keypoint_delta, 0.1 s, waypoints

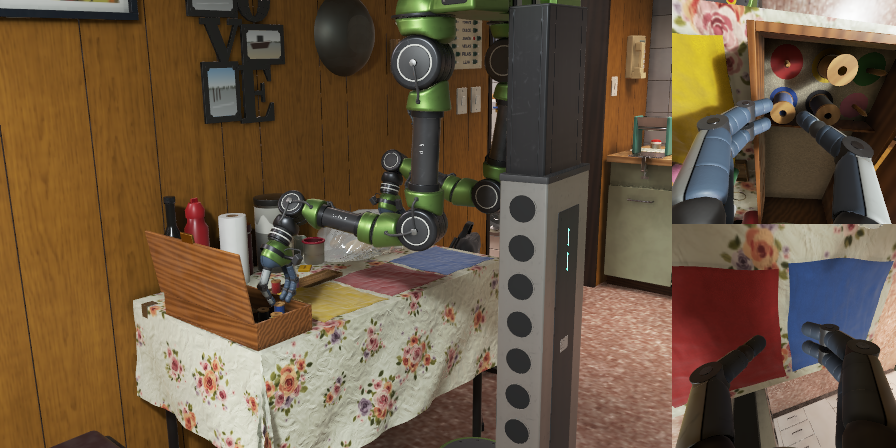R 181 529 2146, 22 95 22, 66 -31 68, 39, tips 0 -29 145, 12 27 147, -12 27 147. L -166 569 1672, 0 100 0, -70 0 -71, 27, tips 0 23 144, 12 -21 147, -12 -22 146. Base. Camera 647, -1 22 98, 100 3 0

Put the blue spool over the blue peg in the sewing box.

R501500500496502497501499504t500500500i500500500m500500500 L500494500493500494507500506t500507501i500491500m500490501
